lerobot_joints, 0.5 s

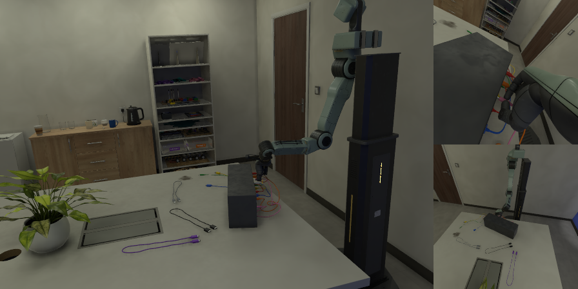R joints -82 15 80 -36 -105 110, 270 453 864, 5 9 -100, 84 -54 -1, 0, tips 23 44 129, 25 65 131, 8 54 76, -13 52 68. Torso joints 762. Base. Camera -1240 1452 1574, 87 -42 -26, -45 -89 -5
{"j1.pos": -82.3, "j2.pos": 15.5, "j3.pos": 80.3, "j4.pos": -36.5, "j5.pos": -105.1, "j6.pos": 110.0, "grip.pos": 0, "thumb_x.pos": 22.9, "thumb_y.pos": 43.9, "thumb_z.pos": 128.6, "index_x.pos": 24.8, "index_y.pos": 65.2, "index_z.pos": 130.7, "middle_x.pos": 8.4, "middle_y.pos": 53.6, "middle_z.pos": 75.6, "ring_x.pos": -13.4, "ring_y.pos": 51.9, "ring_z.pos": 67.7, "t1.pos": 761.8, "forward.pos": 0.0, "left.pos": 0.0, "turn_left.pos": 0.0}

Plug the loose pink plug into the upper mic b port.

{"j1.pos": -82.0, "j2.pos": 16.6, "j3.pos": 78.6, "j4.pos": -36.4, "j5.pos": -104.5, "j6.pos": 110.1, "grip.pos": 0, "thumb_x.pos": 23.2, "thumb_y.pos": 53.9, "thumb_z.pos": 124.6, "index_x.pos": 27.7, "index_y.pos": 51.4, "index_z.pos": 120.1, "middle_x.pos": 8.4, "middle_y.pos": 53.6, "middle_z.pos": 75.5, "ring_x.pos": -13.4, "ring_y.pos": 51.9, "ring_z.pos": 67.7, "t1.pos": 761.8, "forward.pos": 0.1, "left.pos": 0.0, "turn_left.pos": 0.0}
